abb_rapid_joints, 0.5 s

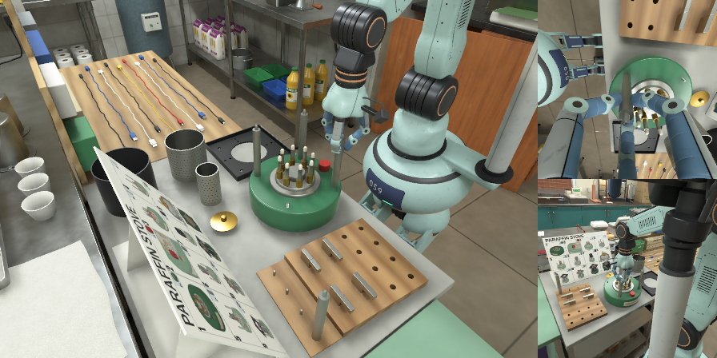R joints -7 -12 123 -2 59 36, 303 35 190, 0 0 -100, 88 -47 0, 12, tips 0 -16 145, 12 6 144, -11 6 144. Torso joints 216. Base. Camera 789 478 627, -43 -64 -64, -83 56 0
MoveAbsJ [-6.8,-12.1,122.7,-1.5,59.5,35.7], vmax, fine, tool0;
g_MoveTo 12.4;
Set_thumb [0.0,-16.4,144.7];
Set_index [12.1,6.1,143.8];
Set_middle [-10.9,6.4,143.7];
Set_torso [215.5];
Set_base [0.0,0.0,0.0];

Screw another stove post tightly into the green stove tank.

MoveAbsJ [-6.5,-12.4,123.0,-1.1,59.6,103.5], vmax, fine, tool0;
g_MoveTo 0.0;
Set_thumb [0.0,-6.2,139.4];
Set_index [-0.5,-1.7,136.3];
Set_middle [1.6,-1.8,135.8];
Set_base [0.1,0.1,0.0];
